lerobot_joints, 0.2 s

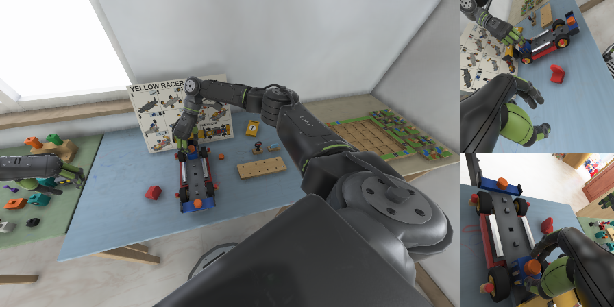R joints 79 27 -85 59 119 -84 -90, 525 -125 112, 0 0 -100, -47 88 0, 33, tips 15 23 125, 24 71 126, 7 71 125, -10 40 65, -22 39 59. L joints 84 54 -82 80 119 -76 -66, 505 252 179, 0 1 -100, -2 100 1, 33, tips 16 -23 124, 24 -70 126, 6 -71 125, -10 -41 66, -21 -39 59. Torso joints 366. Base. Camera 88 -39 588, 53 -33 -78, -53 -85 0
{"right_j1.pos": 79.4, "right_j2.pos": 27.5, "right_j3.pos": -84.5, "right_j4.pos": 59.4, "right_j5.pos": 118.9, "right_j6.pos": -84.3, "right_j7.pos": -90.0, "right_grip.pos": 34, "right_thumb_x.pos": 15.3, "right_thumb_y.pos": 22.7, "right_thumb_z.pos": 124.8, "right_index_x.pos": 23.8, "right_index_y.pos": 70.7, "right_index_z.pos": 125.5, "right_middle_x.pos": 6.5, "right_middle_y.pos": 70.5, "right_middle_z.pos": 125.1, "right_ring_x.pos": -9.7, "right_ring_y.pos": 39.6, "right_ring_z.pos": 65.2, "right_little_x.pos": -21.7, "right_little_y.pos": 39.0, "right_little_z.pos": 59.1, "left_j1.pos": 83.7, "left_j2.pos": 53.9, "left_j3.pos": -81.6, "left_j4.pos": 80.1, "left_j5.pos": 118.8, "left_j6.pos": -76.3, "left_j7.pos": -66.4, "left_grip.pos": 34, "left_thumb_x.pos": 15.5, "left_thumb_y.pos": -22.9, "left_thumb_z.pos": 124.4, "left_index_x.pos": 24.0, "left_index_y.pos": -70.3, "left_index_z.pos": 125.6, "left_middle_x.pos": 5.9, "left_middle_y.pos": -70.7, "left_middle_z.pos": 125.5, "left_ring_x.pos": -9.8, "left_ring_y.pos": -40.6, "left_ring_z.pos": 65.8, "left_little_x.pos": -21.4, "left_little_y.pos": -39.3, "left_little_z.pos": 59.4, "t1.pos": 366.2, "forward.pos": 0.0, "left.pos": 0.0, "turn_left.pos": 0.0}

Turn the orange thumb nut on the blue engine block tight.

{"right_j1.pos": 81.5, "right_j2.pos": 16.7, "right_j3.pos": -87.9, "right_j4.pos": 43.4, "right_j5.pos": 118.2, "right_j6.pos": -99.5, "right_j7.pos": -113.3, "right_grip.pos": 27, "right_thumb_x.pos": 15.3, "right_thumb_y.pos": 28.7, "right_thumb_z.pos": 123.8, "right_index_x.pos": 23.8, "right_index_y.pos": 67.7, "right_index_z.pos": 125.5, "right_middle_x.pos": 6.5, "right_middle_y.pos": 68.5, "right_middle_z.pos": 125.1, "right_ring_x.pos": -9.7, "right_ring_y.pos": 40.4, "right_ring_z.pos": 65.5, "right_little_x.pos": -21.5, "right_little_y.pos": 39.0, "right_little_z.pos": 59.1, "left_j1.pos": 83.7, "left_j2.pos": 53.9, "left_j3.pos": -81.6, "left_j4.pos": 80.2, "left_j5.pos": 118.8, "left_j6.pos": -76.3, "left_j7.pos": -66.3, "left_grip.pos": 34, "left_thumb_x.pos": 15.6, "left_thumb_y.pos": -23.1, "left_thumb_z.pos": 124.4, "left_index_x.pos": 24.0, "left_index_y.pos": -70.4, "left_index_z.pos": 125.6, "left_middle_x.pos": 5.9, "left_middle_y.pos": -70.8, "left_middle_z.pos": 125.5, "left_ring_x.pos": -9.8, "left_ring_y.pos": -40.6, "left_ring_z.pos": 65.8, "left_little_x.pos": -20.8, "left_little_y.pos": -39.4, "left_little_z.pos": 58.8, "t1.pos": 365.8, "forward.pos": 0.0, "left.pos": 0.1, "turn_left.pos": 0.0}
